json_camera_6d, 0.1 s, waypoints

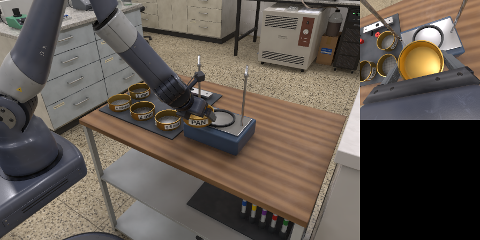R 61 -22 919, 40 28 87, 83 29 -48, 102. Base. Camera 628, -4 -83 -55
{"arm": {"position": [0.061, -0.022, 0.919], "rotation": [0.383, -0.916, 0.120, 0.831, 0.285, -0.477], "gripper": 0.102}, "base": [0.000, 0.000, 0.000]}

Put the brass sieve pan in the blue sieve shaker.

{"arm": {"position": [0.093, -0.020, 0.913], "rotation": [0.382, -0.916, 0.122, 0.834, 0.284, -0.473], "gripper": 0.093}, "base": [0.000, 0.001, 0.001]}
